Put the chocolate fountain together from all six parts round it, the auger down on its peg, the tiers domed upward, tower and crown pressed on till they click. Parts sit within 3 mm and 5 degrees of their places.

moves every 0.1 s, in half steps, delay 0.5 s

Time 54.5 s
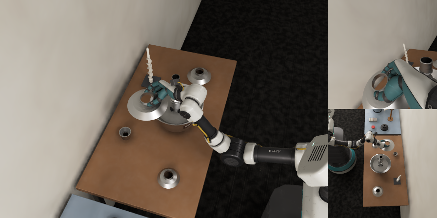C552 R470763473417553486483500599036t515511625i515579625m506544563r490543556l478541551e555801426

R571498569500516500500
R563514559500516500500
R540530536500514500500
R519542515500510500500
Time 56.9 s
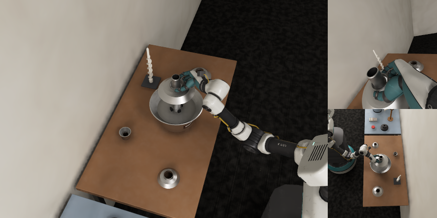C552 R499787502415553506506500600036t516511625i515579625m506545563r490543556l478541551e585823447

R502544498
R502534498
R502522498t501515499i501487499
R502508496t500505500i500496500
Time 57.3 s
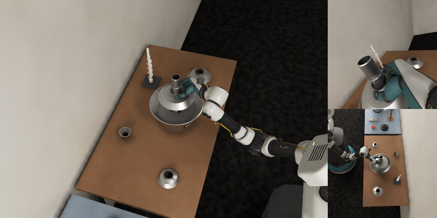C552 R498797502415553506506500600036t516511625i516579625m506545563r490543556l478541551e590828446

Rt500499500i500501500
R502496498t500496500i500503500
Rt500495500i500504500
Rt500494500i500507500m500499505r500498504l500499502
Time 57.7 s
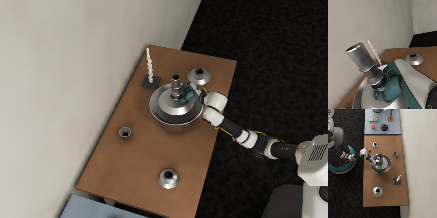C552 R498805502415553506506500600036t516511625i515579625m506545563r490543556l478541551e594831445

Rt500498500i500505500m500498507l500498505
Rm500498507r500498507l500499504
Rt499501500m500500506r500500504
Rm500500505r500500502l501500502
